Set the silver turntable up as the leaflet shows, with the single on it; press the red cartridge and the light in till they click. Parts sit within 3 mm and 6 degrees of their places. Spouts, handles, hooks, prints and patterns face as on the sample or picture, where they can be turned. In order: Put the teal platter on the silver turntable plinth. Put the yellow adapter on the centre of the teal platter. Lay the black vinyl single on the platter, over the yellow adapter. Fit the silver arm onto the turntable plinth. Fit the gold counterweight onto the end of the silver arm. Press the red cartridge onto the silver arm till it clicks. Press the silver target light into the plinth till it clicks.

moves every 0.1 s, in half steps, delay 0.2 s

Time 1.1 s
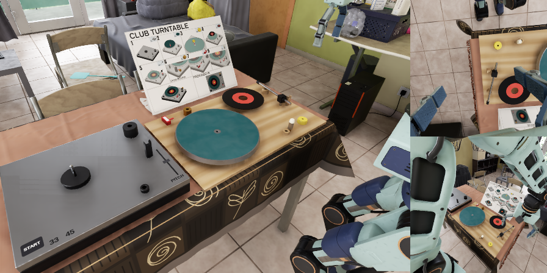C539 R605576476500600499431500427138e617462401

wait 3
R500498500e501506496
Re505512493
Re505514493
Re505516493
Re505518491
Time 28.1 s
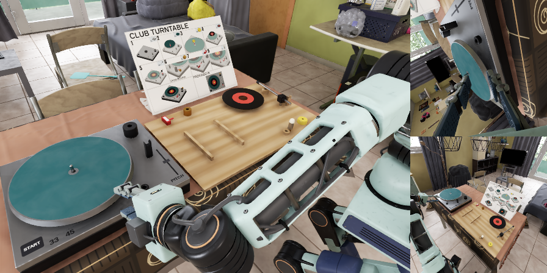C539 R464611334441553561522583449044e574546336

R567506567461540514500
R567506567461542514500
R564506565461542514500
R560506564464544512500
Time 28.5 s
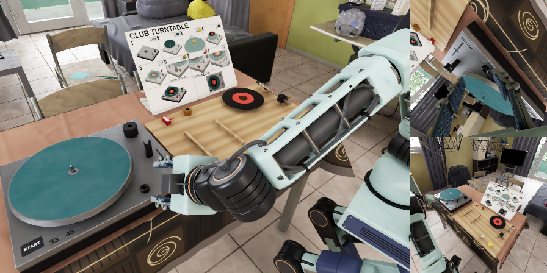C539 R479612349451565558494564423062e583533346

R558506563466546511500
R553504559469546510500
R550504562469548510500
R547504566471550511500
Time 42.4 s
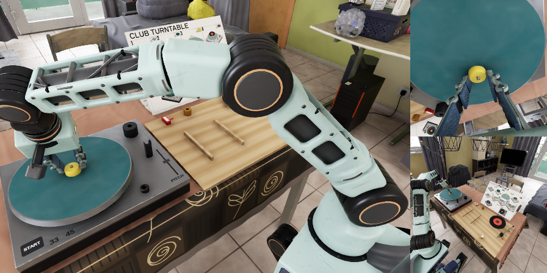C539 R420616364485591539407500463036e517541335

hold
R500498500
hold
hold
hold
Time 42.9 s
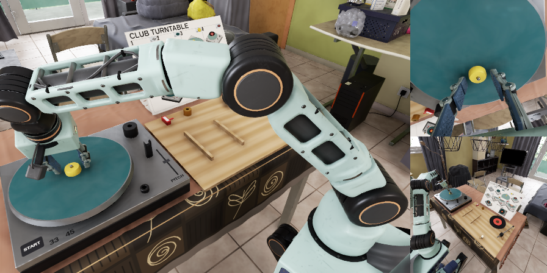C539 R420617364485591539407500463054e517541335

R503478491
R512454485501500498463
R530436500503498492500
R547432528507496487500
R564442553510494484500
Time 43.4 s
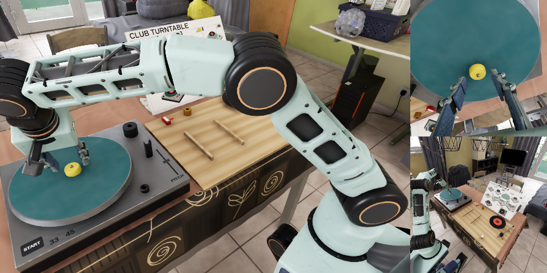C539 R421612362485591539407501463052e519540335

R573460564511494481500
R577476574511492476500
R577488576511492474500
R579496577511494474500
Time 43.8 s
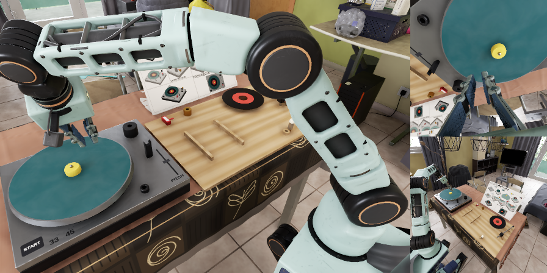C539 R435599374495589545410516459017e528532338

R579500575513494475500
R577504574511492476500
R579508575511494474500
R581510578511494474500
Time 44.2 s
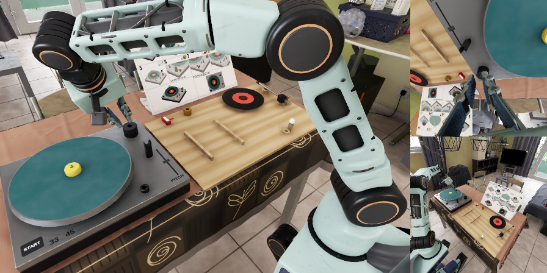C539 R450598389507585552416533456017e533529340

R577512574509494476500
R577512574509494476500
R578512573509494474500
R577514574509494474500
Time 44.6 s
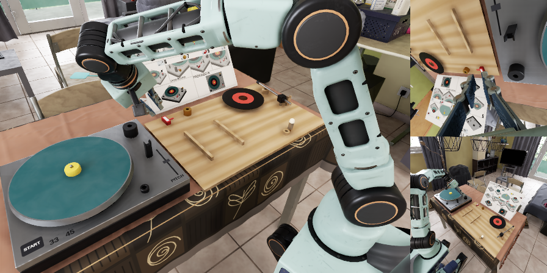C539 R468600406519579559427551455016e538526343

R577514574509494476500
R577516574507496475500
R574520571507496475500
R576526574508496473500
